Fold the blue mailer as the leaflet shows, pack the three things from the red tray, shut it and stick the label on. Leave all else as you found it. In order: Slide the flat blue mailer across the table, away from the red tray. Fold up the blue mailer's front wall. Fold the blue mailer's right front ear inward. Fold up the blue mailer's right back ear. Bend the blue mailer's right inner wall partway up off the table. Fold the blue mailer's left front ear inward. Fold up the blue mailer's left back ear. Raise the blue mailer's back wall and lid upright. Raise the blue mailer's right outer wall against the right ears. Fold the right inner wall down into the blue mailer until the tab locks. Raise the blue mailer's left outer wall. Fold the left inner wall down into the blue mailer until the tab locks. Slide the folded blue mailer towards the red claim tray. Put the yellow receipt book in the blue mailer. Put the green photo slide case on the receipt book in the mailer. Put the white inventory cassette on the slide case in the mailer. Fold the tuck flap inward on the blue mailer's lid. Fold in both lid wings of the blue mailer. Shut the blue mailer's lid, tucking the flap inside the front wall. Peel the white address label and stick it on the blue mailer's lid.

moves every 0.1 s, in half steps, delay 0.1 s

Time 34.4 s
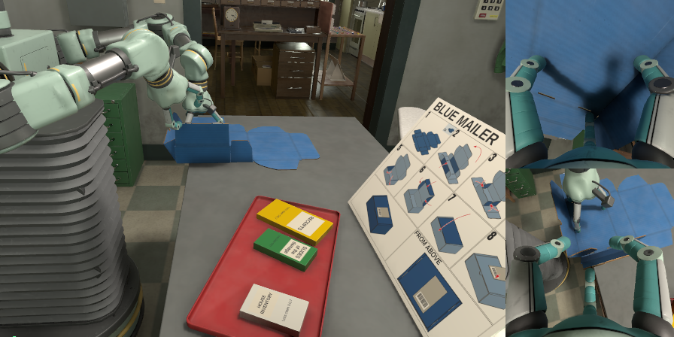C528 R457574465514572568578534448065t500459647i536521647m466520646e408546371 L461613515500600500456500410138t500577647i566462646m433461646e424541574

Rm498501500
R499500501
hold
R503502511492498500500t500492500i507504500m493504500 L496516501
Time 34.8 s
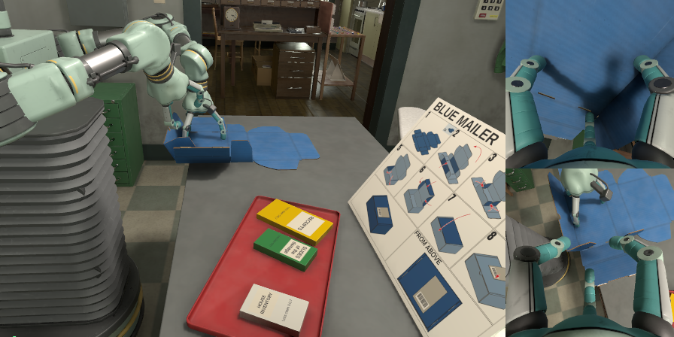C528 R457573464513574566578533447066t500459647i536521647m465520646e408544371 L461613515500600500456500410138t500577647i566462646m433461646e424541574

R510508527476492499500t500483500i514508500m486508500 L496488501m513512504
R516514544460486497500t500476500i520512500m479512500 L490452507t500489500i491506500m511508501
R517516554450482496500t500477500i523514500m477514500 L485412516499498499500t500494501i493503502m506503502
R515516556446482495500t500483500i518511499m482511500 L473386527494498494500t500488501i481509502m515506501
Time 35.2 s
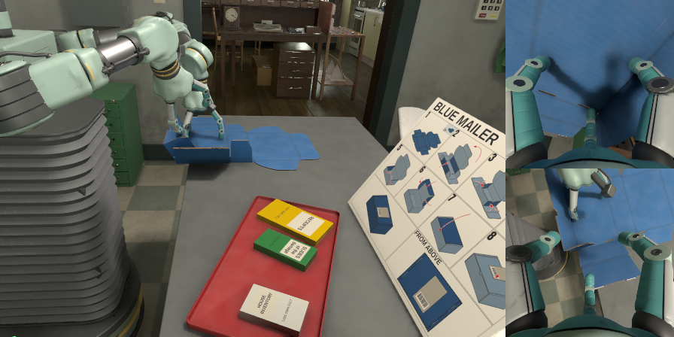C528 R460576467510582556580526447104t500439647i551530647m449530647e412541376 L460610515499600500456500410118t500568648i560467647m443470648e424540574

R513516555448482493500t500489500i511506499 L459388533489500492500t500478501i469516500m528514499
R513516555448482493500t500492500 L447414540477504486500t500500498i498500498m501500497
R516518555449484495500 L437444547467508482500t500500498i501499497m498499497
R515518556452490498500t500498500 L430466551457512478500t500501498i501499498m499499498
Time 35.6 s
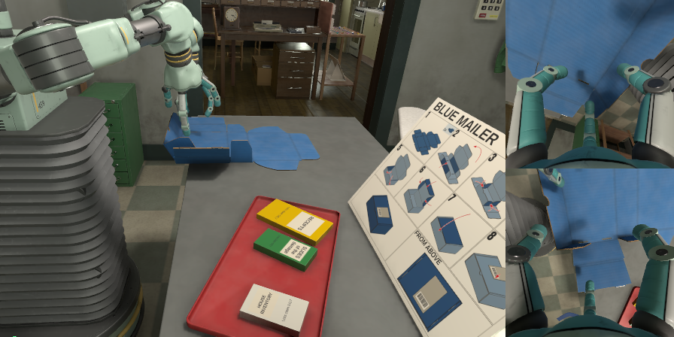C528 R462579475508595531586509451136t500423647i565538647m434538647e422530394 L454594520505600493456496410089t500558648i543475648m457475648e417530583

R512520556458500500500t500501500 L424478554453514473500t500492499i498501499m503501499
R506518557469512503500 L423482553452514472500t500488500i491505500m510506500
R502518555477526506500 L421484551452514472500t500489500i496503500m504503500
R498516554484538507500 L428496547452514472500t500488500i491505500m504503500
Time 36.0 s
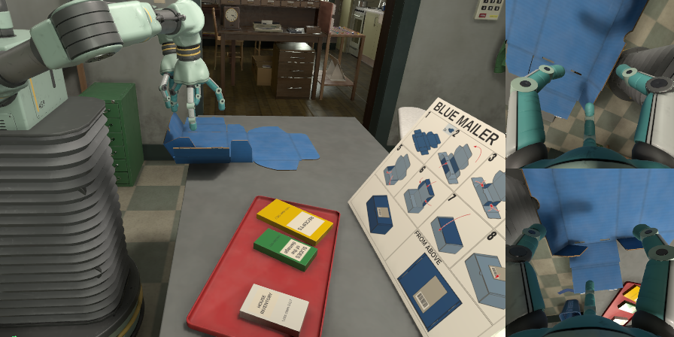C528 R464582484507599508586498449136t500424647i566538647m434538647e428522414 L443590528518593467447481417080t500550647i541476647m460477647e403537607

R496514552490546510500 L439514541452510472500t500495500i496503500m505503500
R493518552494550509500 L454540536450506473500t500495500i495503500
R493522550497550509500 L469564529450500473500t500498500m502501500
R492544540499544507500 L480566520457496478500t500493499i492505498m507504498
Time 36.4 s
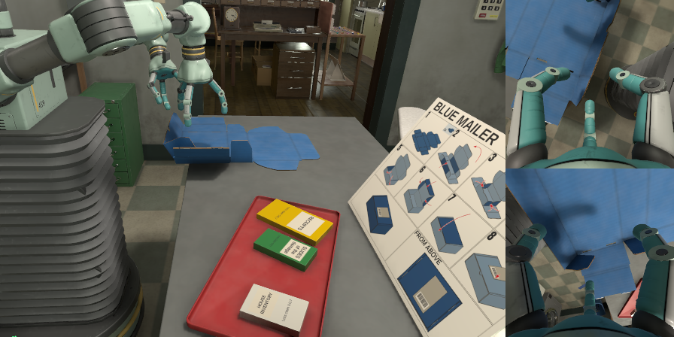C528 R464585493503600501571499430136t500424647i566538647m434538647e430522427 L434592535529577442439468427066t500541647i535480647m465480647e383551626

R492574526499530504500 L489544511t500499500i499500500m501500500
R492606509500516503500 L494518503487498493500
R491630494
R491622489 Lm499500500
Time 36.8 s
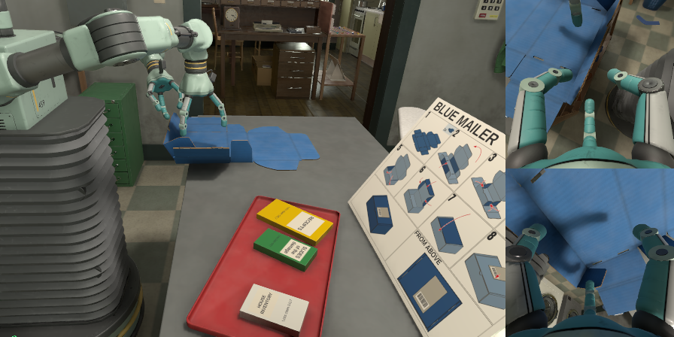C528 R463598497500600500558499419136t500424647i566538647m434538647e433528433 L433599537535564432438462432061t500539647i533481647m466480647e369562632

R493596490500500500500
R496566493
R496548493
R497536494
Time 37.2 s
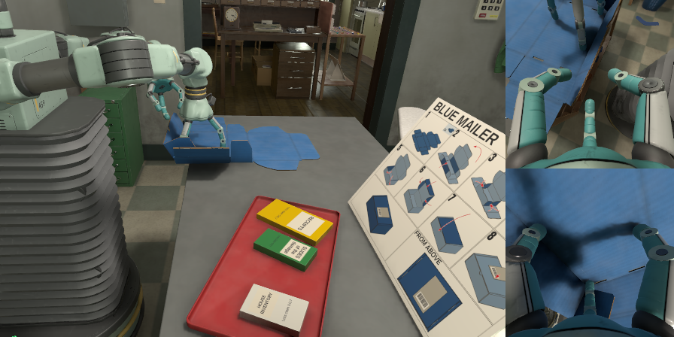C528 R462613496500600500558500419137t500423647i566538646m434538647e436539432 L433599537535564432438462432062t500539647i534480647m466481647e369562632

R496534493
hold
Rt500501500m500499501
hold
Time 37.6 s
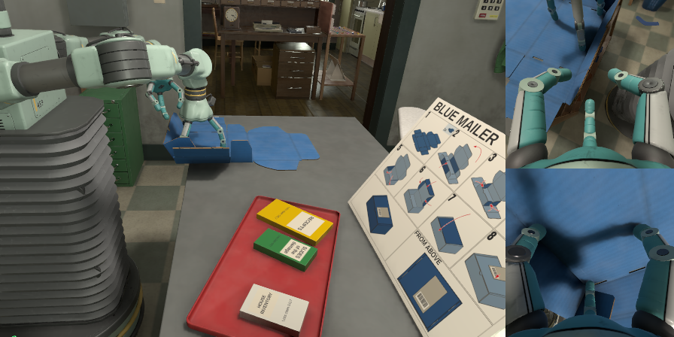C528 R462613496500600500558500419137t500423647i566538646m434539646e437540432 L433599537535564432438462432062t500539647i534480647m466481647e369562632

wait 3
Ri500500501m500498501 L501498496
L504498493
hold
Rt500502501i500499501
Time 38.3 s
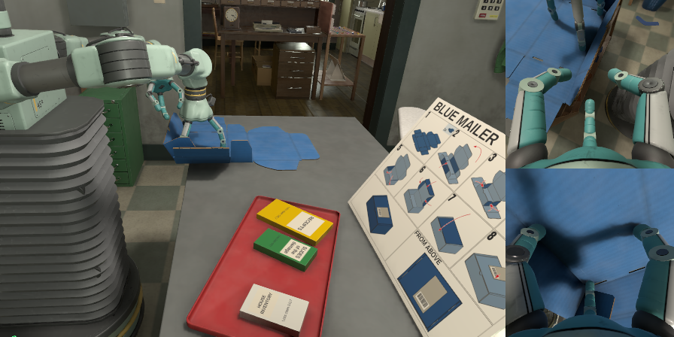C528 R462613496500600500558500419137t500423646i566538646m434539646e437540432 L433599537535564432438462432062t500539647i534480647m466481647e370562632

hold
hold
L540502497500504500500
Rm501498501 L578504495501508501500
L606504489503520500500
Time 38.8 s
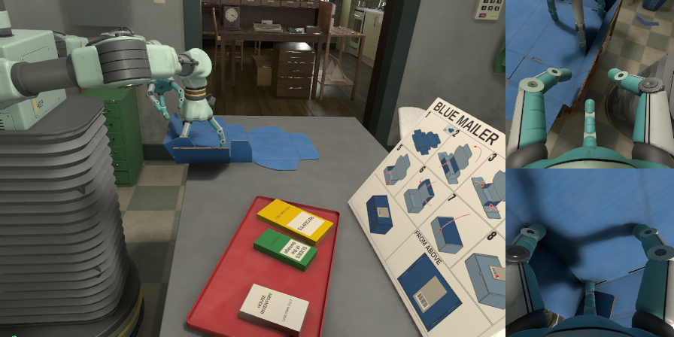C528 R462613496501600500558499419137t500423646i566538647m434539646e437540432 L434599536535564432437462432062t500539647i534480647m466481647e371562632

L606498481504530499500
Rt500503502 L586494467503540494500
Ri501499500 L566494453501542490500m501498500
L541496439498544487500
